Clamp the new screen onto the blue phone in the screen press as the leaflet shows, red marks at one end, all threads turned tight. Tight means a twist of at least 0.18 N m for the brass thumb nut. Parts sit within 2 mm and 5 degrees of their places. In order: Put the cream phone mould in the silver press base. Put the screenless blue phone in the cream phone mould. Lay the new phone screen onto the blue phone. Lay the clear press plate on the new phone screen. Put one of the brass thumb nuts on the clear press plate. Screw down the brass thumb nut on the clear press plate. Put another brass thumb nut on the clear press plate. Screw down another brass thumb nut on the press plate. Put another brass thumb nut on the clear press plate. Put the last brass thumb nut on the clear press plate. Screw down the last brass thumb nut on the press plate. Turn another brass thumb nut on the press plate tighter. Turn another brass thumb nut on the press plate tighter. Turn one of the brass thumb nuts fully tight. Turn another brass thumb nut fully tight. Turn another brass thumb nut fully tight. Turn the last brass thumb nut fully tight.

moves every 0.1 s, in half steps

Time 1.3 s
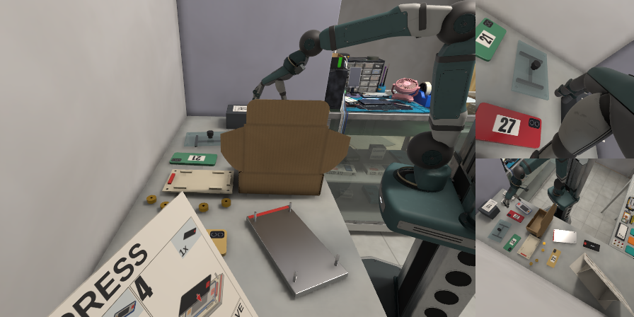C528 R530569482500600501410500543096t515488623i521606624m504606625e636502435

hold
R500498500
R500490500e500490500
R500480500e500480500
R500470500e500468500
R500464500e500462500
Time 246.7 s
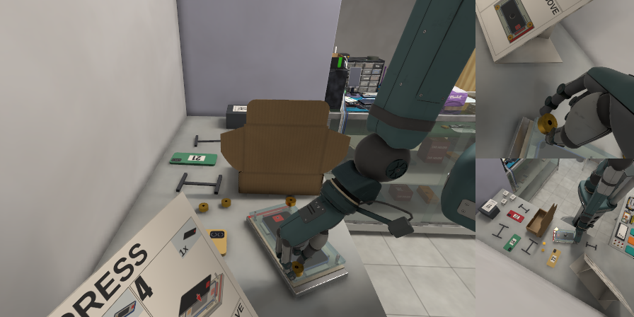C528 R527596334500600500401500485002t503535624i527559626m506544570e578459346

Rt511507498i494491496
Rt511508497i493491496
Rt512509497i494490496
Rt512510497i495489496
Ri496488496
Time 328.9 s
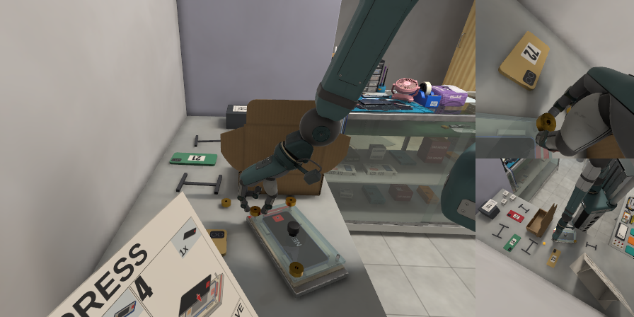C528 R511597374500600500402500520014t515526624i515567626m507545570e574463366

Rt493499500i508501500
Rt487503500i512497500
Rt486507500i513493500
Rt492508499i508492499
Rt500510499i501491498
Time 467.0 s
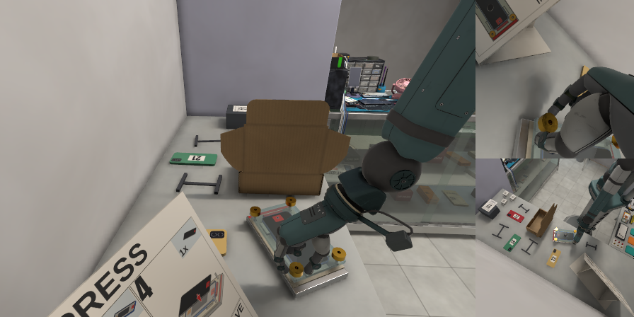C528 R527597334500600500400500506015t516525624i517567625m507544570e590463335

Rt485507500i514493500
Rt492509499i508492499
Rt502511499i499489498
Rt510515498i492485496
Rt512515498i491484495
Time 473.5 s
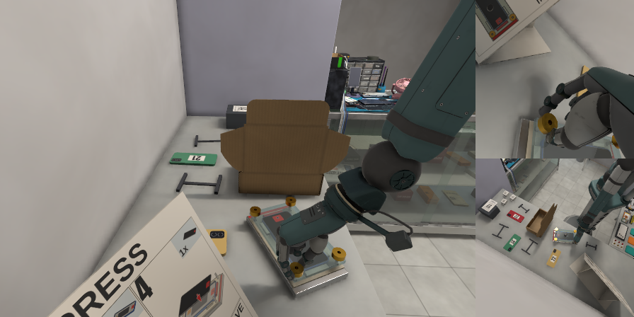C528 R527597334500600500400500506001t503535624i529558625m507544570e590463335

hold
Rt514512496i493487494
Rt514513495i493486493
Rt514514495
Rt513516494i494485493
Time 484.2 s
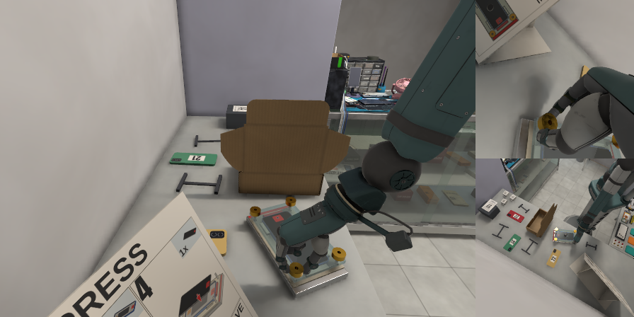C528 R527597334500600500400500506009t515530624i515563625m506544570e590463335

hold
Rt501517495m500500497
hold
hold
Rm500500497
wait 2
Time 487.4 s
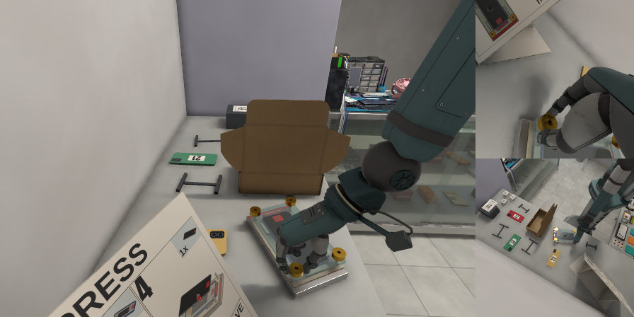C528 R527597334500600500400500506010t514529625i516564626m506544570e590463335

Rt501496500i499505500
Rt498497500i502503500
Rt492499500i507501500
Rt487504500i512496500
Rt487507500i513493500
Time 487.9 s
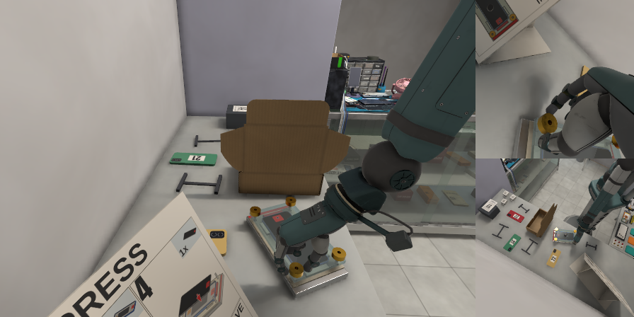C528 R527597334500600500400500506014t507526625i522567626m506544571e590463335

Rt492508499i508492499
Rt502511499i500490498
Rt510515498i494486496
Rt513516498i492484495
Rt513510499i493488496
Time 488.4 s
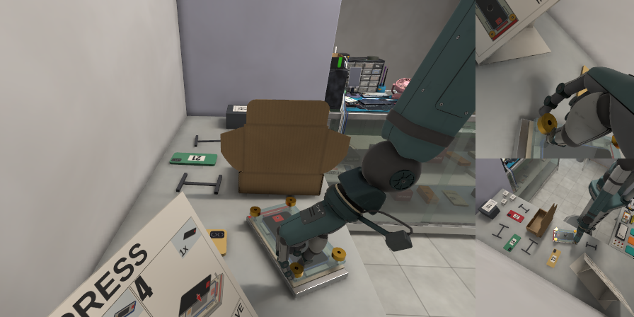C528 R527597334500600500400500506000t502536624i529558625m506544571e590463335

Rt513510498
Rt514510497
Rt514512496i494487494
Rt514514496i494487494
Rt513515495i494486494
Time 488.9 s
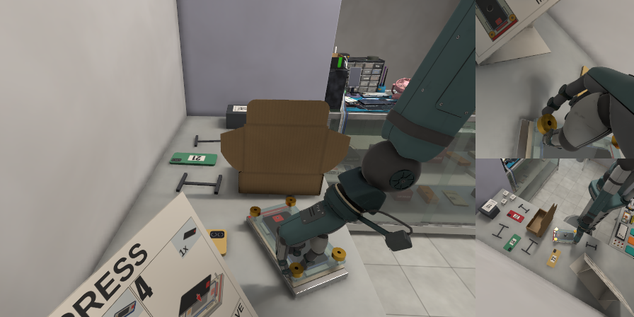C528 R527597334500600500400500506006t507531625i523561626m506544571e590463335

Rt513516495i496485494
Rt512517494i497484494
Rt510518494
Rt502499499i497502499
Rt500496500i499505500
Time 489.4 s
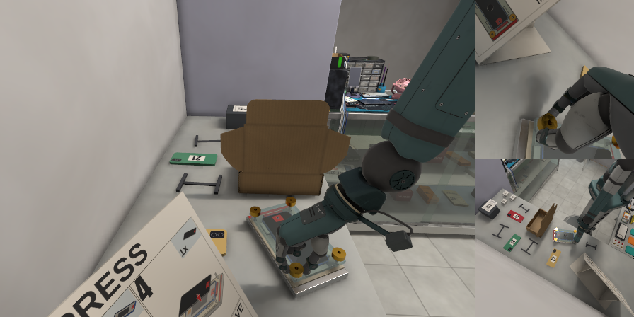C528 R527597334500600500400500506010t515529625i515564625m506544571e590463335

Ri501505500
Rt494498500i505502500
Rt489502500i511498500
Rt486506500i513494500
Rt489508500i510492500
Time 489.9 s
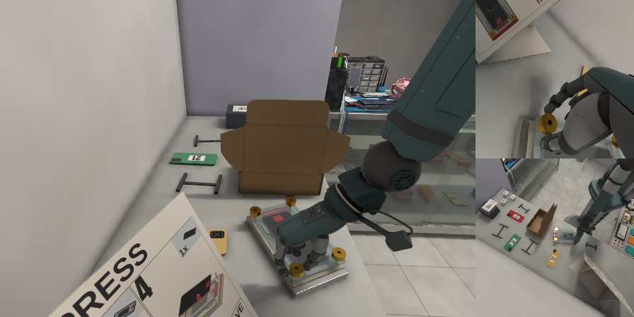C528 R527597334500600500400500506014t507526625i523566626m506544571e590463335

Rt498510499i503491499
Rt507514498i496487497
Rt512516497i492484495
Rt514510499i493487496
hold
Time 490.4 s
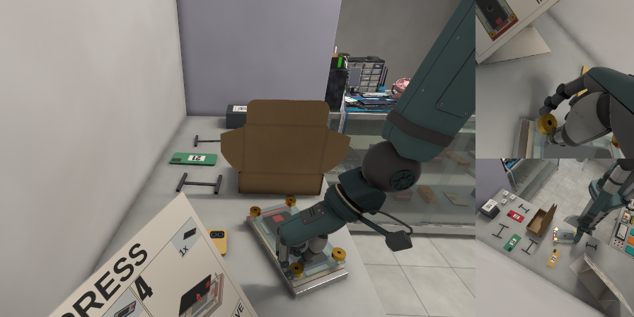C528 R527597334500600500400500506000t502536624i528558626m506544571e590463335

Rt514510498i494488495
Rt514511497i494487494
Rt514513496i493487494
Rt514514495
Ri495485494
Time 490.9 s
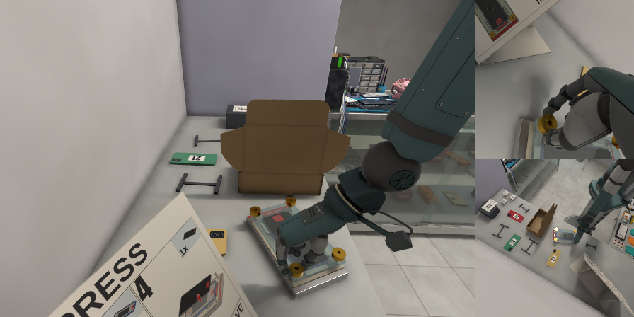C528 R527597334500600500400500506006t506532625i523561626m506544571e590463334

Rt512517494i496484494
Rt511518494
Rt504500499i497501499
Rt502497499i500504499
Rt501496500i500505500
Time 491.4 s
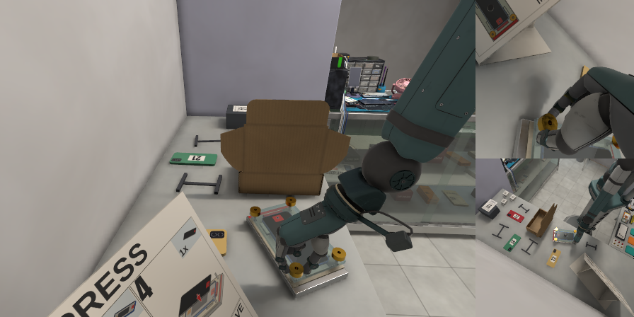C528 R527597334500600500400500506011t514528624i515565625m506544571e590463334

Rt497498500i503503500
Rt491500500i508500500
Rt487505500i513496500
Rt487507500i513493500
Rt494509500i507492500
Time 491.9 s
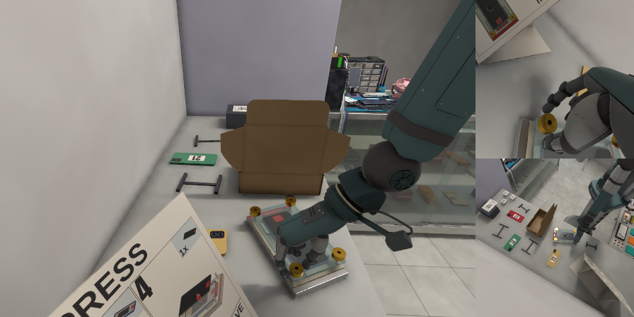C528 R527597334500600500400500506012t504528625i526565625m506544571e590463335

Rt503512499i498489498
Rt511515498i492485495
Rt512515497i492484494
Rt514509499i494488496
Rt514510498
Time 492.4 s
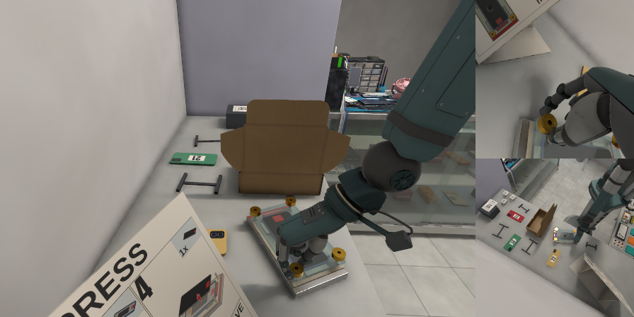C528 R527597334500600500400500506000t502536624i528558625m506544571e590463335

Ri494488495
Rt514512496i493487494
hold
Rt514514495i494486494
Rt514516495
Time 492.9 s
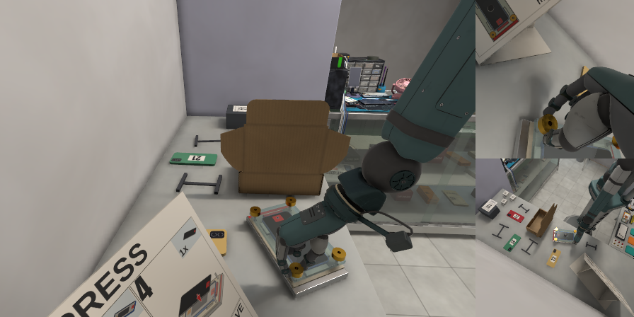C528 R527597334500600500400500505005t506532624i522561626m506544571e590463334

Ri497485494
Rt513517494
Rt506497500i497503500
Rt505495500i498506500
Rt502496500i500505500
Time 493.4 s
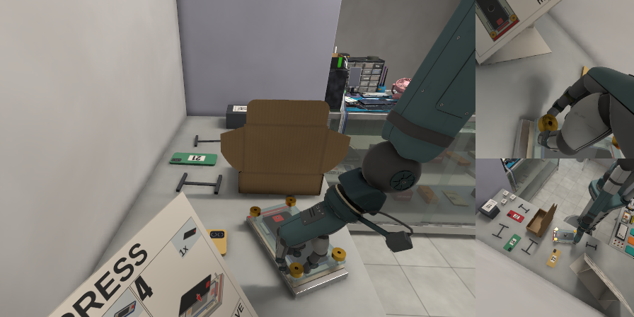C528 R527597334500600500400500505012t513528625i516565626m506544571e590463334

Rt495499500i506502500
Rt488503500i511497500
Rt486506500i513494500
Rt491508500i509492500
Rt500510499i502490498
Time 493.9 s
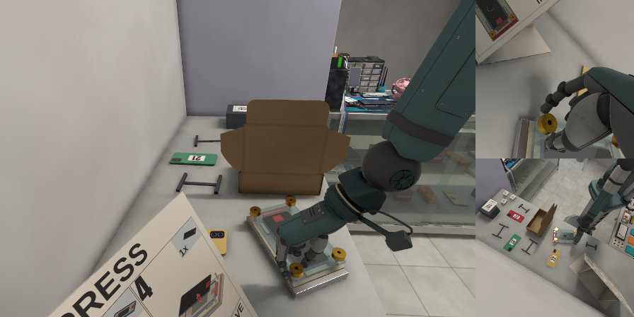C528 R527597334500600500400500506007t500531625i530562626m506544571e590463335

Rt509514498i495486496
Rt513516497i492484494
Rt514509499i493488496
hold
Rt514509498i493488495
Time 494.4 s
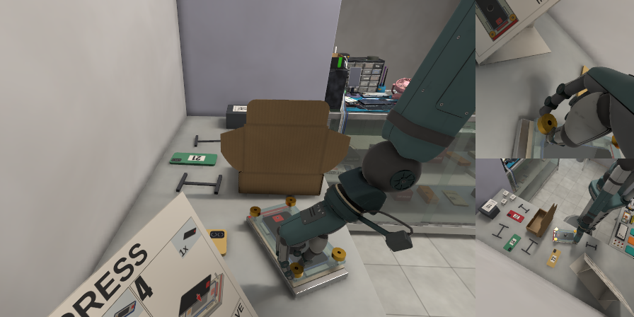C528 R527597334500600500400500506001t503535624i527558625m506544571e590463335

Rt514511497
Rt514512496i493487494
Rt515513496
Rt516514495i495486494
Ri496485494
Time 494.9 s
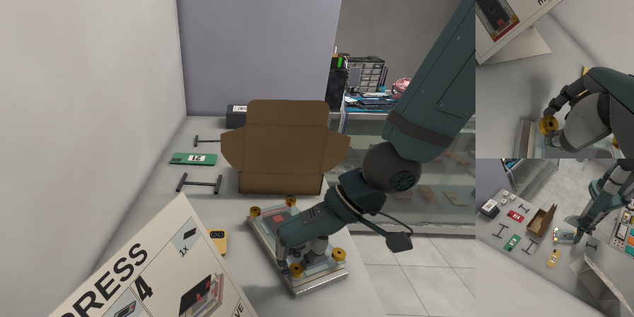C528 R527597334500600500400500505005t504532624i521561625m506544571e590464334

Rt515516495
Rt509498501i496503500
Rt509495501i498506500
Ri499506500
Rt500498500i504502500
